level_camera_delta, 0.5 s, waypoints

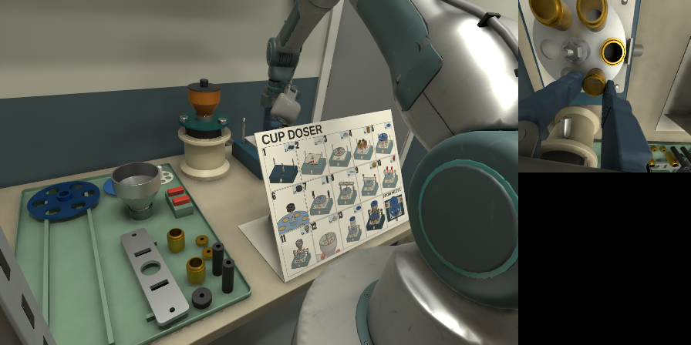R 72 366 850, 0 100 0, 30 0 -96, 35. Base. Camera 483, 4 50 86, 100 -8 0

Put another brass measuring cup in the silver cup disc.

R500511501501500499490 B500500500
